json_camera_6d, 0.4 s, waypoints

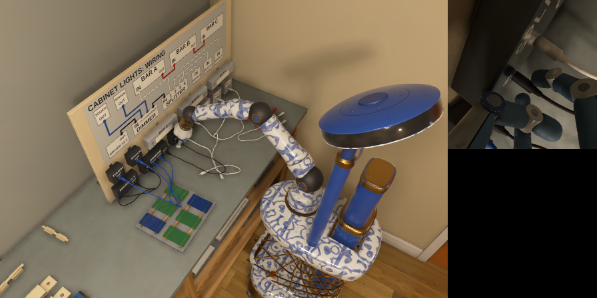R -226 -41 1765, -32 45 83, 77 64 -5, 29, tips 0 28 102, 16 10 146, -17 10 147. Base. Camera 1360, 0 -65 -76
{"arm": {"position": [-0.226, -0.041, 1.765], "rotation": [0.550, -0.629, 0.549, 0.771, 0.635, -0.045], "gripper": 0.029, "thumb": [0.000, 0.028, 0.102], "index": [0.016, 0.010, 0.146], "middle": [-0.017, 0.010, 0.147]}, "base": [0.000, 0.000, 0.000]}

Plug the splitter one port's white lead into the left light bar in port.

{"arm": {"position": [-0.182, -0.044, 1.690], "rotation": [0.677, -0.495, 0.545, 0.660, 0.736, -0.153], "gripper": 0.028, "thumb": [0.000, 0.028, 0.103], "index": [0.017, 0.010, 0.146], "middle": [-0.017, 0.011, 0.146]}, "base": [0.000, 0.000, 0.000]}
